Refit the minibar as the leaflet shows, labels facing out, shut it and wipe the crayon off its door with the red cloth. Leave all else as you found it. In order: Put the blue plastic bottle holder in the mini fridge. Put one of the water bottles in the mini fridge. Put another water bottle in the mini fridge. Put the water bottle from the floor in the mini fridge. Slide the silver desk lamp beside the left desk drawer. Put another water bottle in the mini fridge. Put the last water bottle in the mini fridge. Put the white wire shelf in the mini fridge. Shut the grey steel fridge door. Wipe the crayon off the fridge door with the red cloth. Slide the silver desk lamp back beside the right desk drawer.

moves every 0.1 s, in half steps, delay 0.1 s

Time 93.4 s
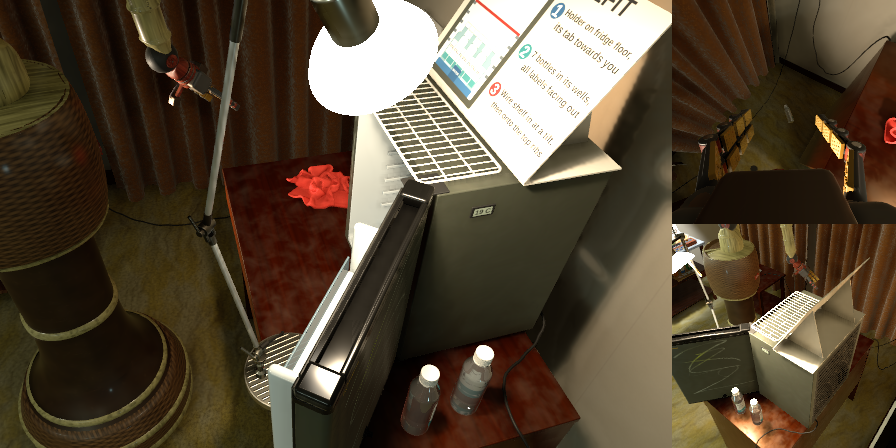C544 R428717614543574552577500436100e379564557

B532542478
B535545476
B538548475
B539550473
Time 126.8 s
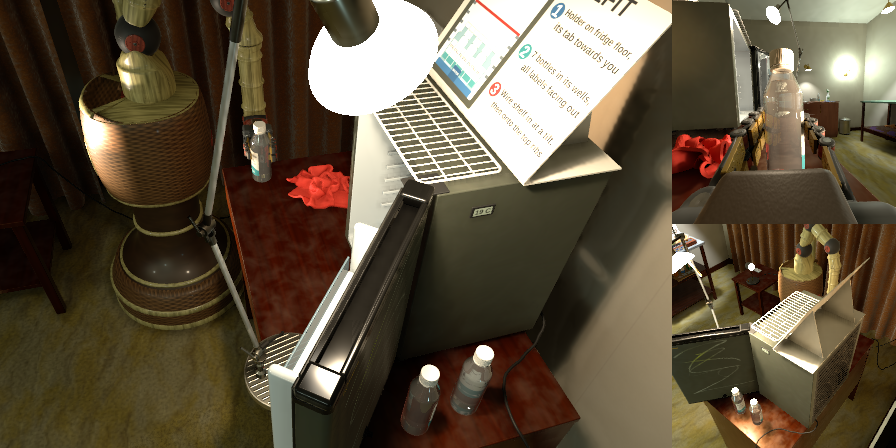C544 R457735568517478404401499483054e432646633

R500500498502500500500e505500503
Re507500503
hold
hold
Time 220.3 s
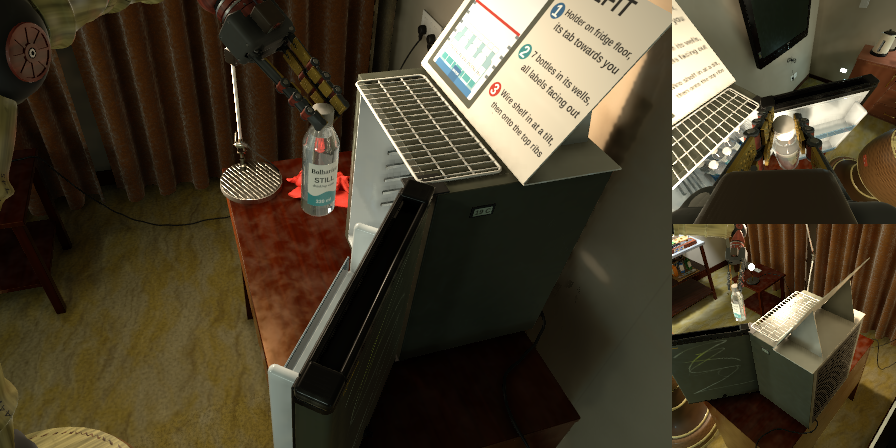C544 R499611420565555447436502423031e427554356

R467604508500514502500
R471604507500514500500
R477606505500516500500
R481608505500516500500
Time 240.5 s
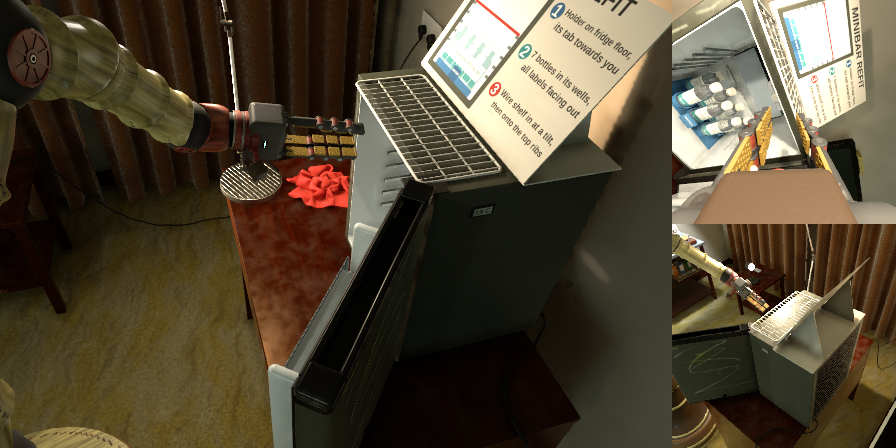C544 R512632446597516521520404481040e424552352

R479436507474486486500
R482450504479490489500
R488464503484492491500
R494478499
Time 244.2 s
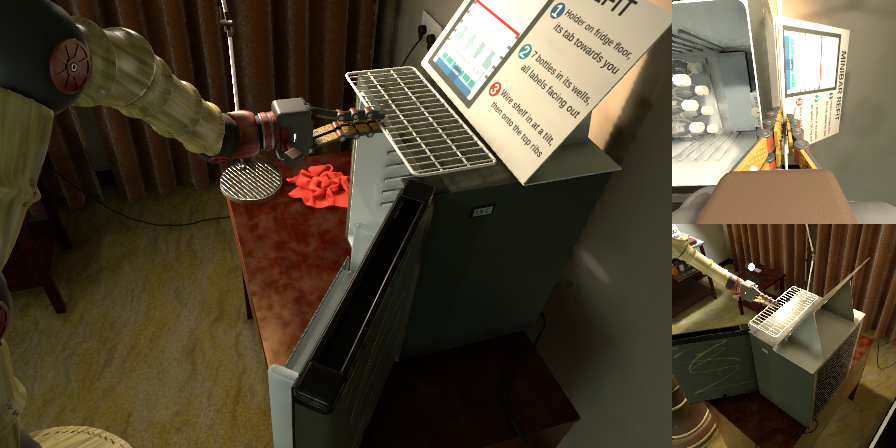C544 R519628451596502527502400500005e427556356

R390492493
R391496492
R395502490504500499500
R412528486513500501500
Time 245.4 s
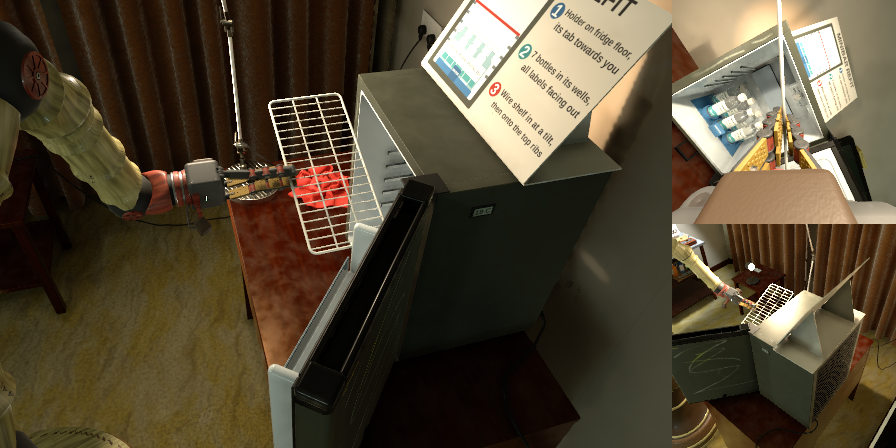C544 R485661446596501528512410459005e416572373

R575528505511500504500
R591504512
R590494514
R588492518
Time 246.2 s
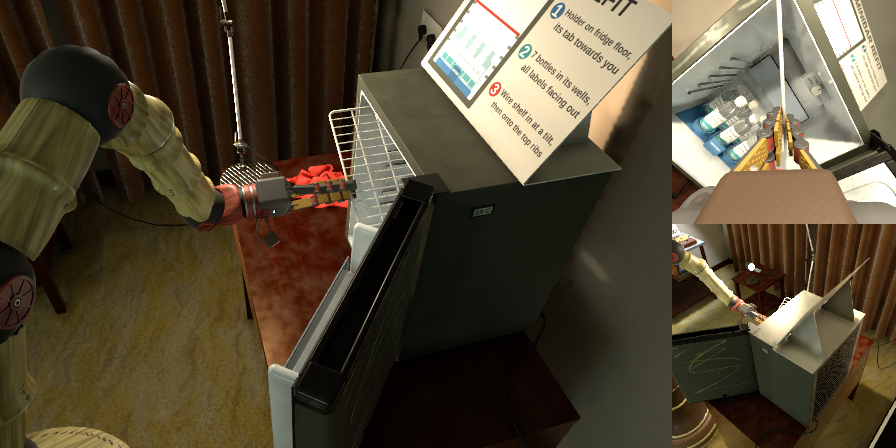C544 R518668453596501527515414452005e436580377

R583482520495498497500
R574476518491500496500
R569472515486500495500
R567468513486500495500
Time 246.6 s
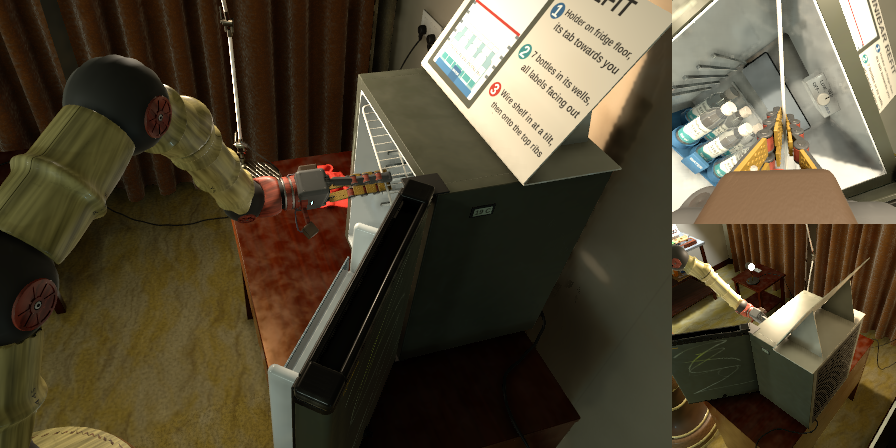C544 R534666457596501528514412455005e442581378

R564468512484498493500
R551478509480498492500
R538488504473498490500
R518504500469500489500
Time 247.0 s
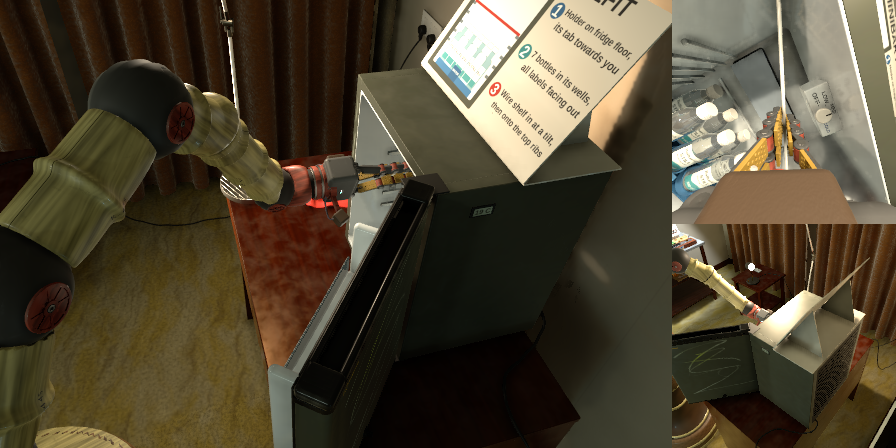C544 R548662460596501528510406468005e449582377

R505518497466500487500
R497532497464500488500
R498544499467498489500
R498552500478498493500
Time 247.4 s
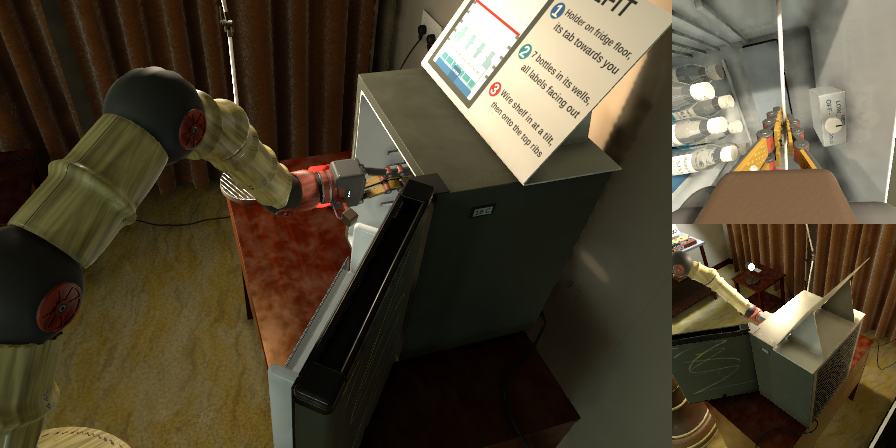C544 R549668460596501527503400492005e451587380

R500556500489498496500
R498548499
R498532499
R497514497
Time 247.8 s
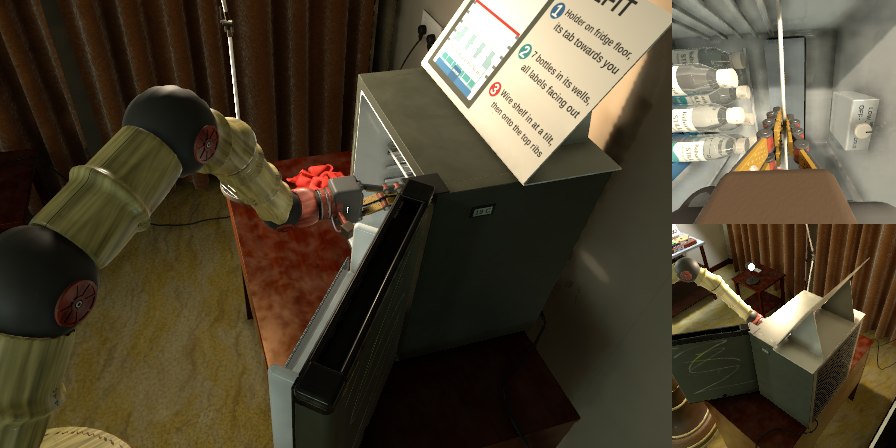C544 R549679460597500526501400499005e453595384

hold
hold
hold
R500498498500498500522
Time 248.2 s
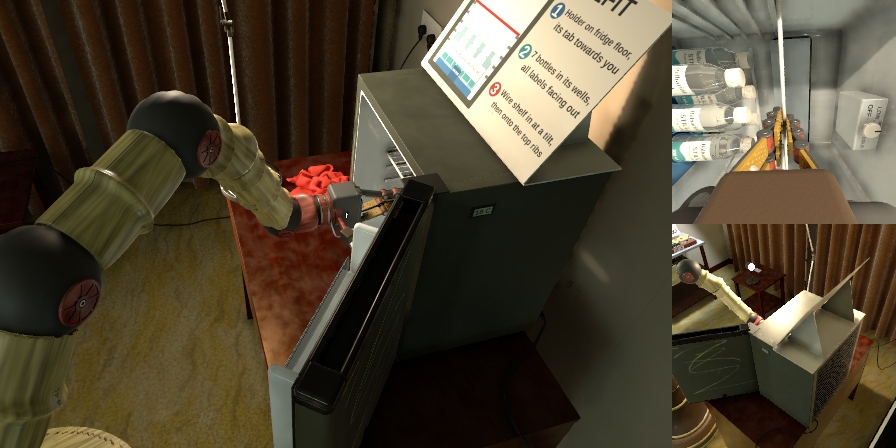C544 R549680460596500527501400499005e453595384

hold
hold
hold
hold
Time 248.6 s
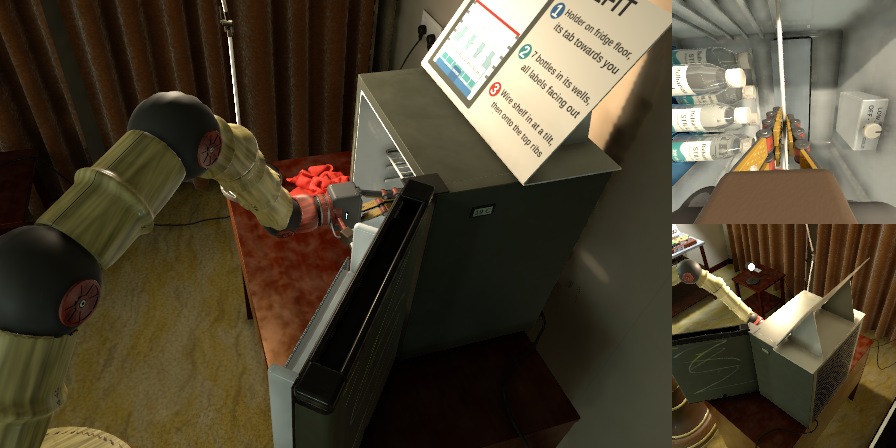C544 R549680461596500527500400500012e453595384

hold
hold
hold
R495496495
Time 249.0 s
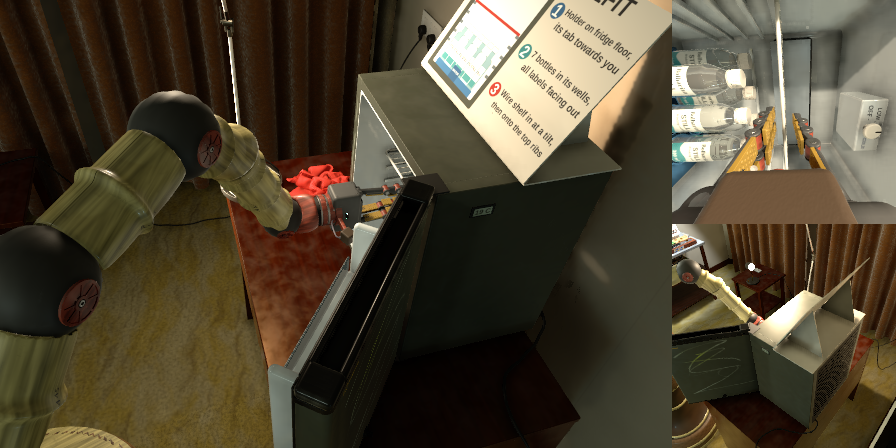C544 R549680460596500527501400500028e453595384

R479496490
R459494485
R435494478
R417492472
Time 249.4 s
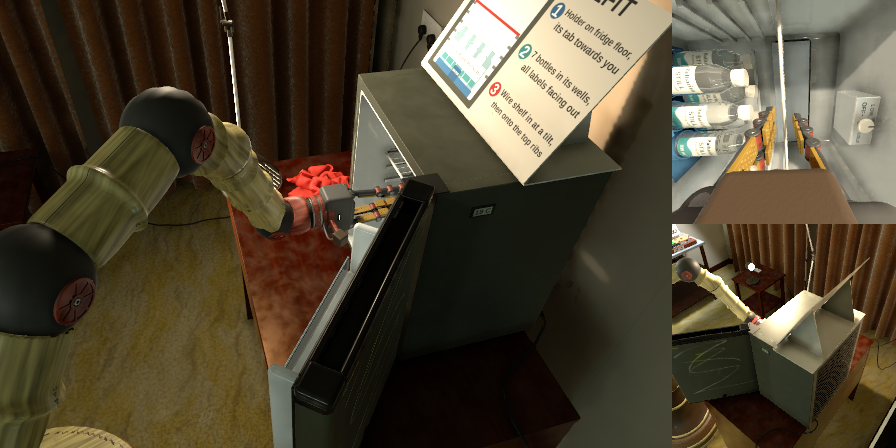C544 R544680459596500528501400500028e451594384

R408490466499502502500
R413484463497506507500
R436470462497514515500e452456480
R460460462495522522500e461448474
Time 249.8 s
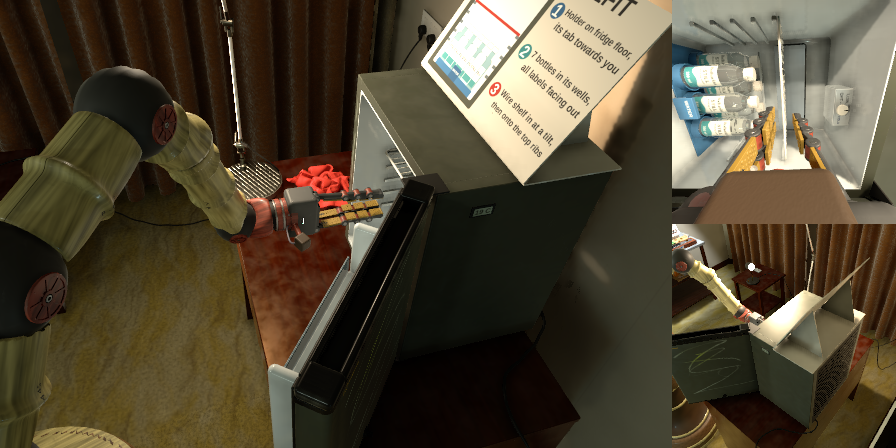C544 R526678452597504526504400501028e441587382

R479454464493524524500e470446470
R484456469493522524500
R488466474494518520500
R492472483497512515500
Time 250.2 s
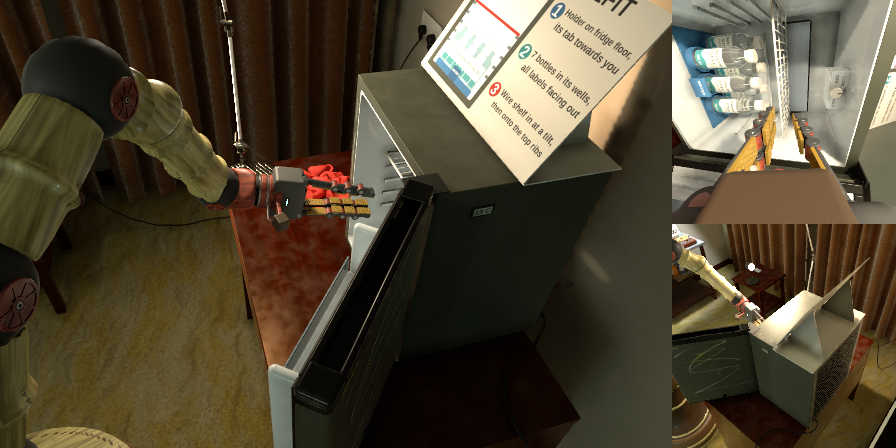C544 R521670445597522509521402504028e434573374

R495484489
hold
R499496496500502500500
hold
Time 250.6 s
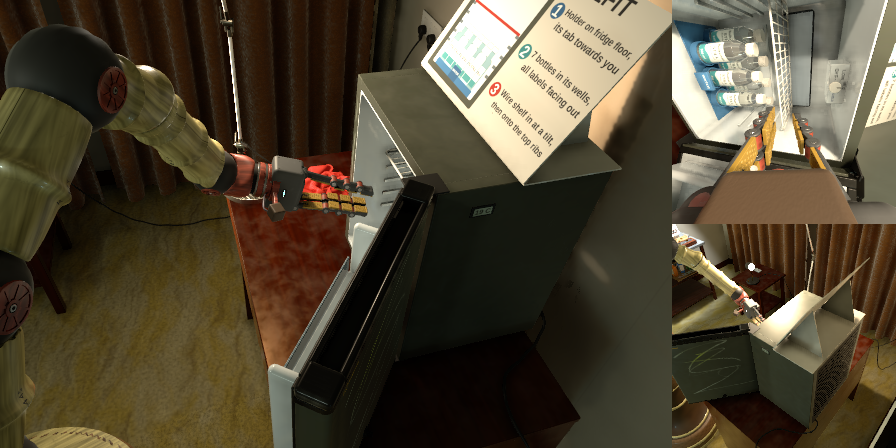C544 R520668444597525507525403504028e433571372

hold
R498482484507504503472
R499464469514508505500
R497444453520514508500
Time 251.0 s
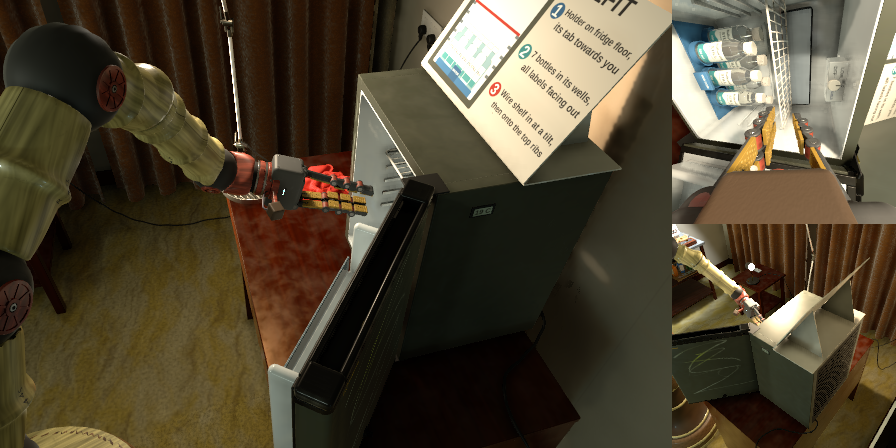C544 R520665442596526505526404499028e432568370

R497434441525518511500
R498426439529520512500
R498426439532520513500
R498426439532522513500
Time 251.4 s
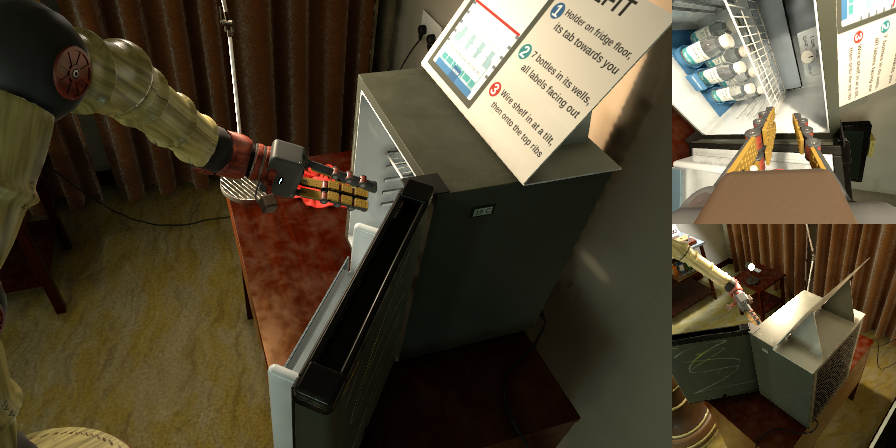C544 R520654432595532500531407480028e431560360

R498426437529522512500
R497428435529520512500
R497428433532520513500
R498428431532522513500
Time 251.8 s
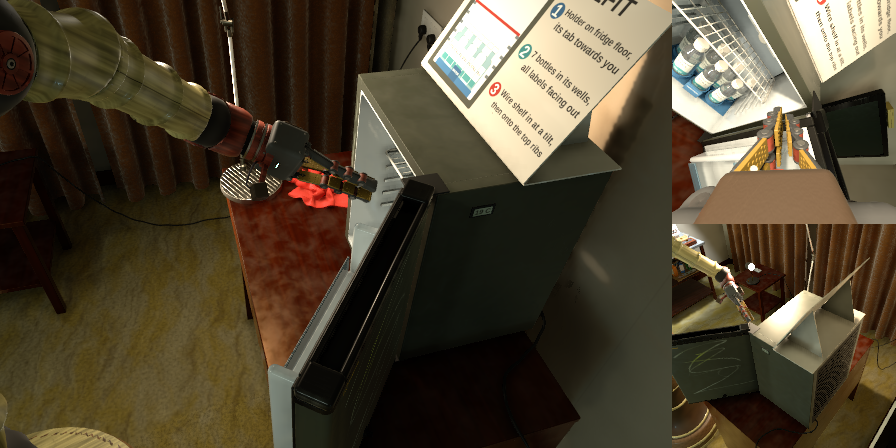C544 R519638418591542495535419453000e426547340

R500432428530522514500
R503436425529522512500
R507440422529520512500
R510448420529520512500
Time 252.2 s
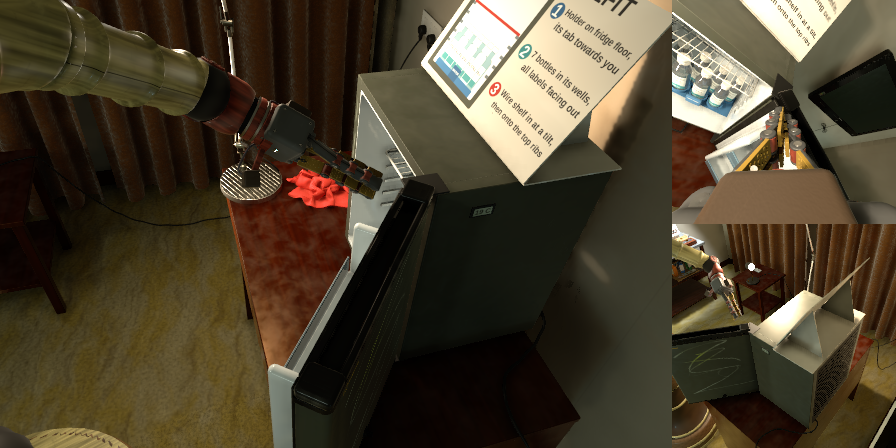C544 R520625403586551492533434432000e422541323

R513454417529520512500
R517466414530522514500
R523474413532522513500
R527486412529520512500
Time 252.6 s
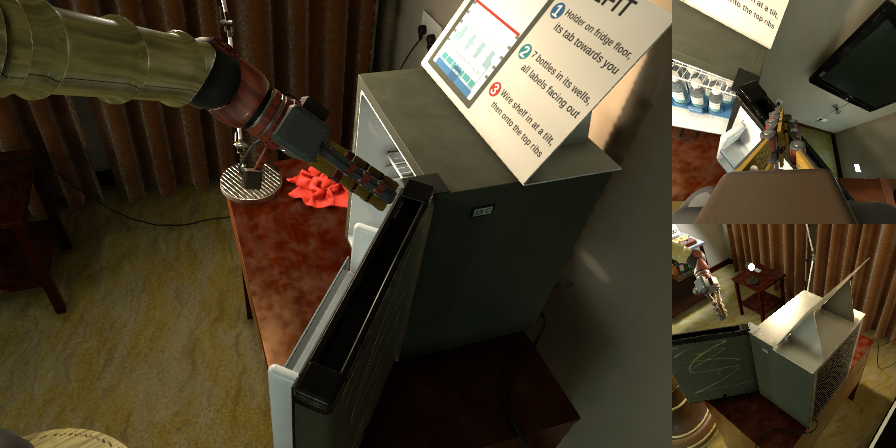C544 R523619388581559492528451417000e418538311

R529494411529520512500
R530502409529520512500
R532504410529522512500
R532510410529522512500
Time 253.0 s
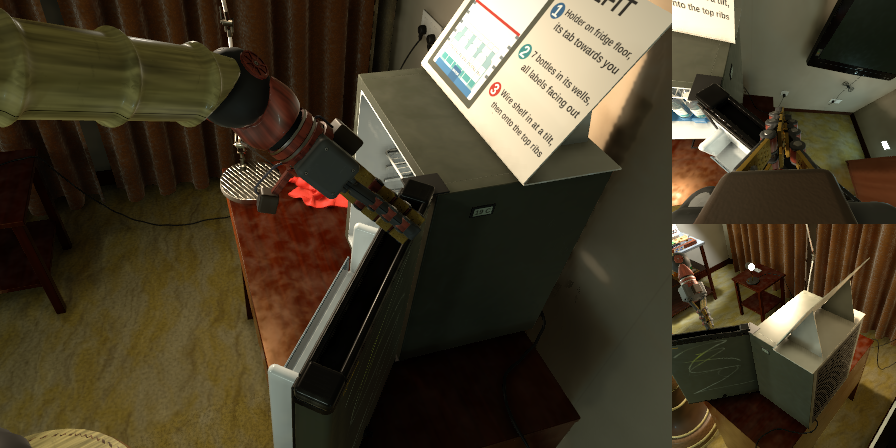C544 R530619368574568496518475405000e411537298

R532512410529520512500
R532518408529520512500
R529520415529520510500
R519544440520514506500
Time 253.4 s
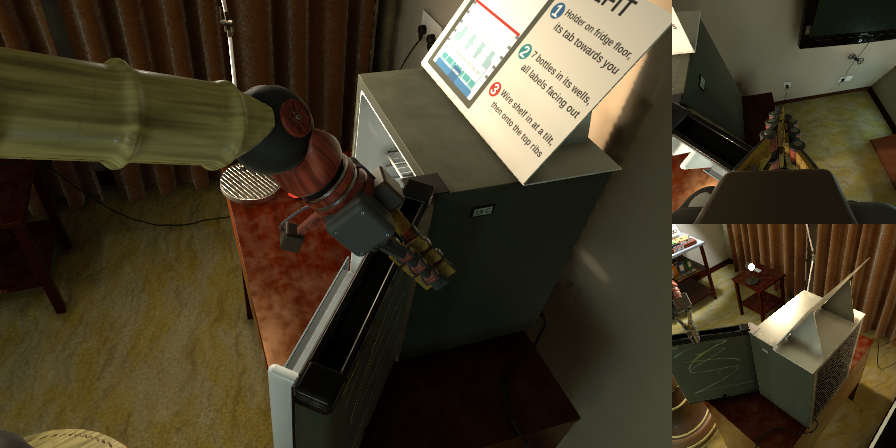C544 R537623350567574501505497400000e406537296

R508568472
R498572492500502502500
R498554499
R496528499
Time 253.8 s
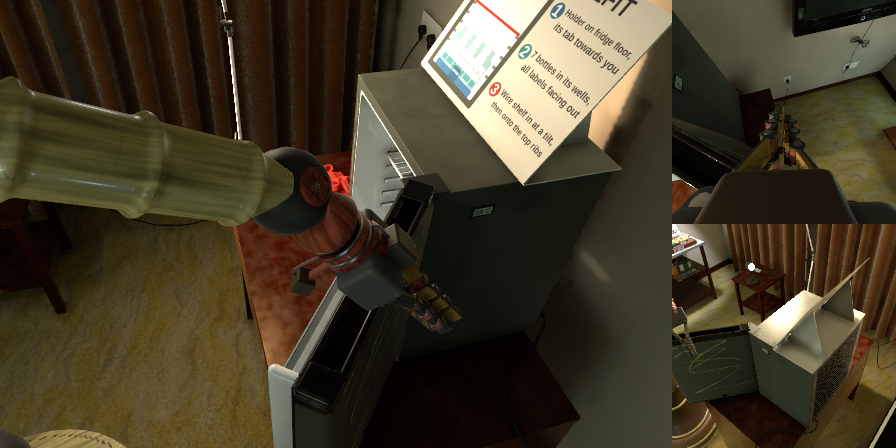C544 R538635347566575502502501400000e409537298

hold
hold
hold
hold
